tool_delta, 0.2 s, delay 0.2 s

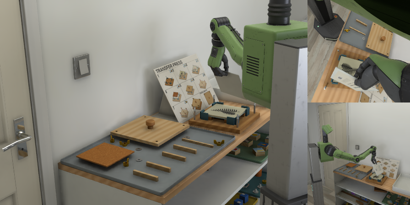R 305 526 2003, 46 75 48, -64 65 -40, 0, tips 15 40 124, 24 52 125, 7 54 124, -10 43 56. Base. Camera 766, -1 31 95, 100 2 0

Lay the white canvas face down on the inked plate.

R500513509494497471500t503517493i498491496m498492496r500500500 B500500500
